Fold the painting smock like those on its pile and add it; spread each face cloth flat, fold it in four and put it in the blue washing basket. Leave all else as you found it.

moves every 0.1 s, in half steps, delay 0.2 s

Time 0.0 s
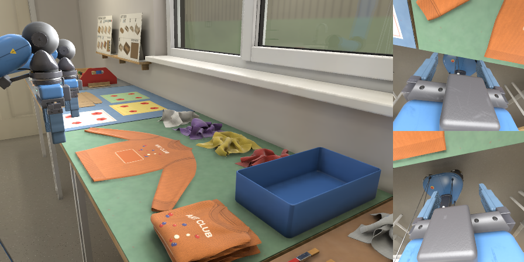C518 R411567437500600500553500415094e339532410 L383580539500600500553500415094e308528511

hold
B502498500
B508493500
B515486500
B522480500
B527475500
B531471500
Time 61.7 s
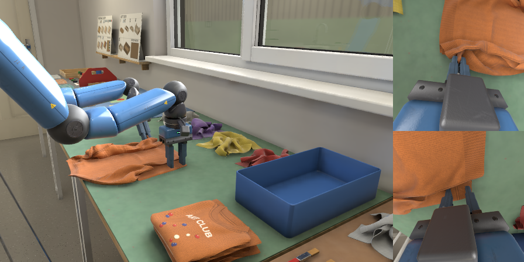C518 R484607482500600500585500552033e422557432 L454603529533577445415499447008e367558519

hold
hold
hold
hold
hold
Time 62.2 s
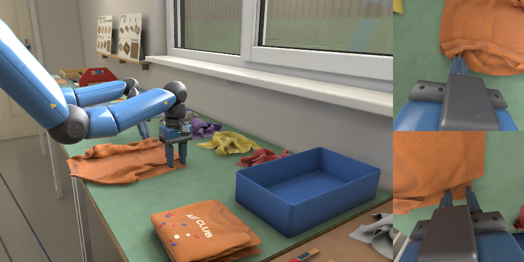C518 R484607482500600500585500552035e422557432 L454604529533577445415499447003e367558519

hold
hold
R498502500
R498504500
hold
R500504500
hold
R500504500500500500494
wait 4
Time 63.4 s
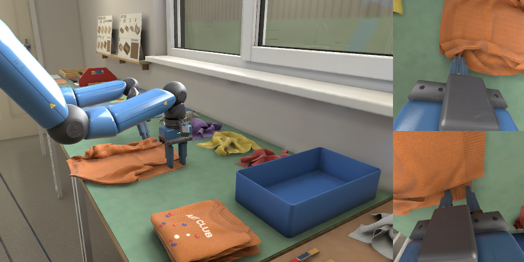C518 R484608483501600500585499552035e422557432 L454604529534577445415499447003e367558519

hold
R498504500500500502494
hold
hold
hold
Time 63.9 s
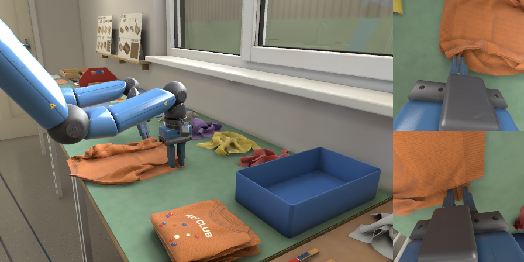C518 R484608483500600500585500552023e422557432 L454604529534577445415499447003e367558519

R500504498500500500494
hold
hold
R498504500
R498504500498500500494
hold
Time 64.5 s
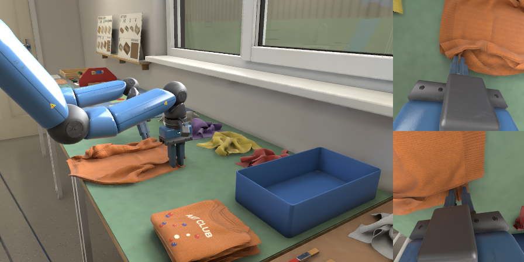C518 R484608483500600500585500552018e422557432 L454604529534577445415499447003e367558519

hold
hold
R500504498500500502496
hold
hold
R500506498500500500500
